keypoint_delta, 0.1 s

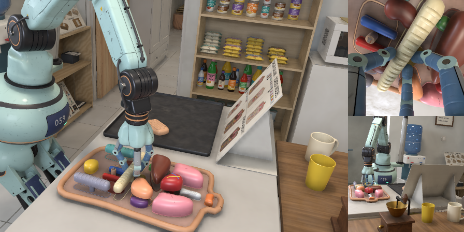R -65 530 755, 0 100 1, 95 1 -32, 23, tips 0 -26 147, 12 10 145, -13 10 145. Base. Camera 582, 4 43 90, 100 -8 0

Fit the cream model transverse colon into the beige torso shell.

R500504500514499495486499505t500507497i497495498m503496498 B500500500
